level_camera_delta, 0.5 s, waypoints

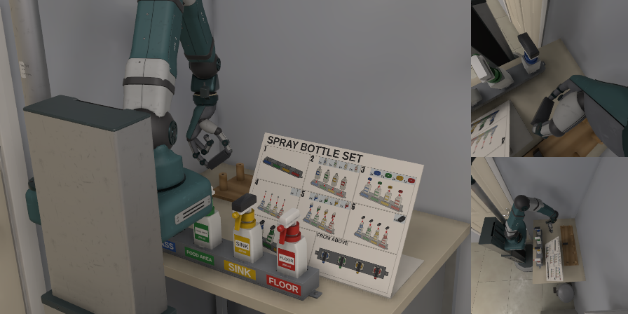R -75 685 1700, 54 78 -30, -77 61 18, 38, tips 16 10 125, 16 81 125, 6 45 63. Base. Camera 889, -1 38 93, 100 4 0

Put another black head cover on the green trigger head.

R478466410473425529484t501519498i501482498m500499500
